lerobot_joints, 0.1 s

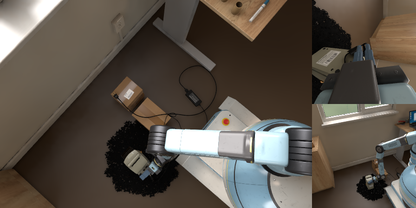R joints -36 118 8 76 -46 -70 -107, 433 464 203, 7 91 -40, 3 40 92, 10. Camera 538 281 1764, 7 -12 -99, -76 -65 2
{"j1.pos": -35.6, "j2.pos": 117.8, "j3.pos": 7.8, "j4.pos": 75.9, "j5.pos": -46.5, "j6.pos": -70.0, "j7.pos": -106.5, "grip.pos": 11}

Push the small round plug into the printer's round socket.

{"j1.pos": -35.4, "j2.pos": 117.8, "j3.pos": 7.7, "j4.pos": 76.4, "j5.pos": -45.8, "j6.pos": -69.8, "j7.pos": -106.8, "grip.pos": 10}
